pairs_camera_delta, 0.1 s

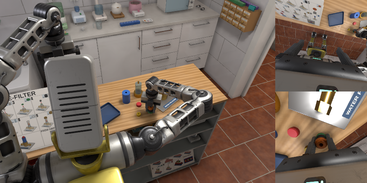R 77 109 1213, -1 73 68, 97 17 -16, 33. L -277 -83 768, -1 73 69, 94 -23 26, 110. Base. Camera 931, 1 -73 -68

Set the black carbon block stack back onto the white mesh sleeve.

R: position x=+3 y=-25 z=-19 grip=-4 | L: position x=+0 y=+0 z=+0 | base forward=+0 left=+0 turn_left=+0.0
